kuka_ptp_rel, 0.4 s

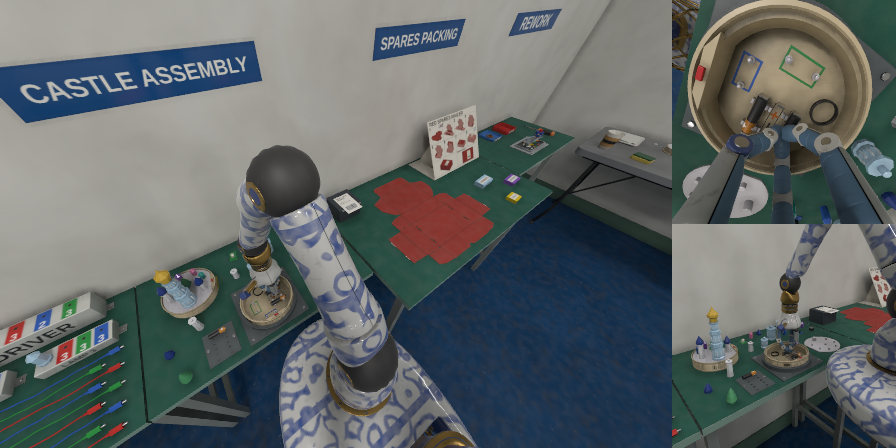R joints -6 28 8 125 -7 27 17, 422 81 37, 1 1 -100, 100 2 1, 0, tips 0 -8 148, 6 1 145, -7 1 145. Torso joints 516. Base. Camera 2 106 740, 56 -39 -73, -57 -82 0

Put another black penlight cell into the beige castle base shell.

PTP_REL {A1 0.03, A2 0.08, A3 0.19, A4 0.01, A5 -0.38, A6 -0.06, A7 0.26}
SET_thumb({thumb_x 0.0, thumb_y -1.2, thumb_z -0.7})
SET_index({index_x 1.1, index_y 1.4, index_z 0.3})
SET_middle({middle_x -1.0, middle_y 1.0, middle_z 0.0})
